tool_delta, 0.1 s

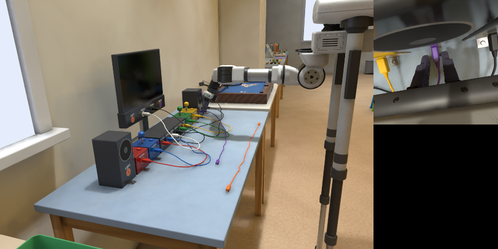R 86 441 1766, -39 91 15, 34 -1 94, 23. Base. Camera 500, -2 29 96, 100 6 0

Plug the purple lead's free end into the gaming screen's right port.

R491483474503500494497 B500500500
